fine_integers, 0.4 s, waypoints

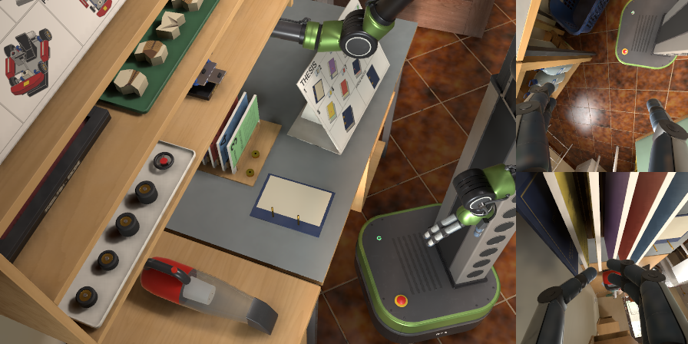R 691 -338 209, 26 58 -78, -86 50 8, 14, tips 0 -16 146, 12 15 146, -12 15 146. L 137 222 118, 28 1 -96, -96 -3 -28, 126, tips 0 75 145, 12 -74 147, -12 -74 147. Base. Camera 670 798 1485, -4 -55 -84, -98 19 -8
69084,-33850,20926,-12424,22179,5378,1385,0,-1590,14557,1152,1505,14614,-1151,1505,14614,13734,22180,11833,-21010,20344,-2851,12610,0,7518,14543,1151,-7406,14654,-1151,-7406,14654,0,0,0

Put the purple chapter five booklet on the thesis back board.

67113,-37006,17750,-13854,25143,4192,1405,0,-1615,14565,1151,1538,14625,-1152,1538,14625,13730,22191,11833,-21007,20343,-2855,12610,0,7520,14542,1151,-7410,14652,-1152,-7410,14652,-2,0,-1
